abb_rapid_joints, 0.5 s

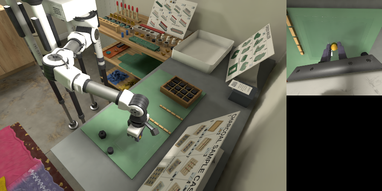R joints 66 97 -101 84 -82 80 9, 769 -249 845, 0 0 -100, 12 -99 0, 21. Torso joints 610. Base. Camera 995 -563 1526, -38 58 -72, 82 56 2
MoveAbsJ [66.2,96.5,-100.5,83.6,-82.3,80.2,9.2], vmax, fine, tool0;
g_MoveTo 21.0;
Set_torso [610.0];
Set_base [0.0,0.0,0.0];

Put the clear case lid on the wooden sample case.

MoveAbsJ [65.0,101.7,-95.7,86.1,-78.2,85.5,3.6], vmax, fine, tool0;
g_MoveTo 0.0;
Set_base [-0.2,0.0,0.0];
